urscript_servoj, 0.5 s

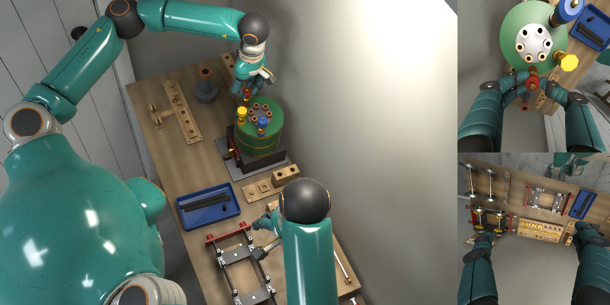R joints 126 98 -73 120 129 -109 -34, 294 -302 405, 1 -1 -100, 0 100 -1, 126, tips 0 -75 146, 12 74 147, -12 74 147. L joints 107 46 -77 75 -78 95 -123, 541 115 250, -1 1 -100, -100 -8 1, 14, tips 0 16 145, 12 -15 146, -12 -16 146. Torso joints 472. Base. Camera 30 -445 1277, 31 38 -87, 80 -61 2
servoj([2.1992, 1.7158, -1.2755, 2.1024, 2.2437, -1.9051, -0.5883]) # right
rq_move(0) # right
set_thumb([0.000, -0.075, 0.146]) # right
set_index([0.012, 0.074, 0.147]) # right
set_middle([-0.012, 0.074, 0.147]) # right
servoj([1.8653, 0.7975, -1.3382, 1.3113, -1.3626, 1.6531, -2.1387]) # left
rq_move(227) # left
set_thumb([0.000, 0.016, 0.145]) # left
set_index([0.012, -0.015, 0.146]) # left
set_middle([-0.012, -0.016, 0.146]) # left
set_torso([0.472])
set_base([0.000, 0.000, 0.0000])

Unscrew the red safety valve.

servoj([2.1957, 1.7148, -1.2780, 2.1026, 2.2418, -1.9024, -0.5897]) # right
servoj([1.9084, 0.8006, -1.4168, 1.3046, -1.3137, 1.6052, -1.0220]) # left
rq_move(255) # left
set_thumb([0.000, -0.008, 0.134]) # left
set_index([0.012, 0.002, 0.139]) # left
set_middle([-0.012, 0.003, 0.138]) # left
